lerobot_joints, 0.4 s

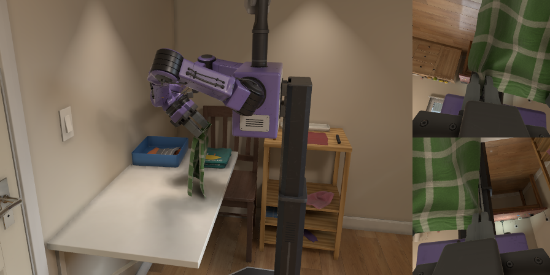R joints 99 27 74 108 -5 -109 104, 281 -44 1075, -73 -2 -69, 6 -100 -4, 2. L joints 121 29 52 114 123 97 -149, 277 92 1076, -72 -2 -69, 7 -100 -4, 10. Torso joints 843. Base. Camera -71 1509 1526, 21 -93 -31, -98 -22 0
{"right_j1.pos": 99.1, "right_j2.pos": 27.3, "right_j3.pos": 74.3, "right_j4.pos": 107.6, "right_j5.pos": -5.3, "right_j6.pos": -109.4, "right_j7.pos": 103.7, "right_grip.pos": 3, "left_j1.pos": 120.6, "left_j2.pos": 29.3, "left_j3.pos": 51.5, "left_j4.pos": 114.5, "left_j5.pos": 122.6, "left_j6.pos": 97.1, "left_j7.pos": -149.0, "left_grip.pos": 11, "t1.pos": 843.4, "forward.pos": 0.0, "left.pos": 0.0, "turn_left.pos": 0.0}

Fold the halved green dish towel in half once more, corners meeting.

{"right_j1.pos": 100.2, "right_j2.pos": 27.8, "right_j3.pos": 75.1, "right_j4.pos": 108.8, "right_j5.pos": -1.9, "right_j6.pos": -110.6, "right_j7.pos": 105.4, "right_grip.pos": 0, "left_j1.pos": 121.7, "left_j2.pos": 30.3, "left_j3.pos": 52.4, "left_j4.pos": 115.6, "left_j5.pos": 123.8, "left_j6.pos": 99.3, "left_j7.pos": -149.4, "left_grip.pos": 6, "t1.pos": 844.6, "forward.pos": 0.0, "left.pos": 0.0, "turn_left.pos": 0.0}
